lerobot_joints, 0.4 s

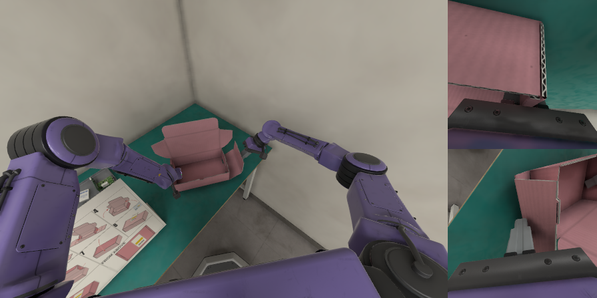R joints 66 41 93 68 -47 -69 27, 581 -175 867, 1 58 -82, -8 82 57, 0. L joints 109 2 16 98 -129 -31 147, 554 167 825, 52 5 -85, -10 99 0, 13. Torso joints 826. Base. Head -9 52. Camera 122 -14 1536, 61 -10 -78, -16 -99 0
{"right_j1.pos": 66.3, "right_j2.pos": 41.3, "right_j3.pos": 93.1, "right_j4.pos": 67.6, "right_j5.pos": -46.8, "right_j6.pos": -69.0, "right_j7.pos": 26.5, "right_grip.pos": 0, "left_j1.pos": 109.4, "left_j2.pos": 2.3, "left_j3.pos": 15.9, "left_j4.pos": 97.8, "left_j5.pos": -128.8, "left_j6.pos": -31.0, "left_j7.pos": 147.2, "left_grip.pos": 14, "t1.pos": 826.1, "forward.pos": 0.0, "left.pos": 0.0, "turn_left.pos": 0.0, "pan.pos": -9.2, "tilt.pos": 51.7}

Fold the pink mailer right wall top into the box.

{"right_j1.pos": 66.5, "right_j2.pos": 41.1, "right_j3.pos": 93.0, "right_j4.pos": 67.7, "right_j5.pos": -46.7, "right_j6.pos": -68.9, "right_j7.pos": 26.9, "right_grip.pos": 0, "left_j1.pos": 108.1, "left_j2.pos": 3.0, "left_j3.pos": 16.5, "left_j4.pos": 97.5, "left_j5.pos": -130.5, "left_j6.pos": -32.9, "left_j7.pos": 148.8, "left_grip.pos": 0, "t1.pos": 825.5, "forward.pos": 0.0, "left.pos": 0.0, "turn_left.pos": 0.0, "pan.pos": -9.2, "tilt.pos": 51.7}
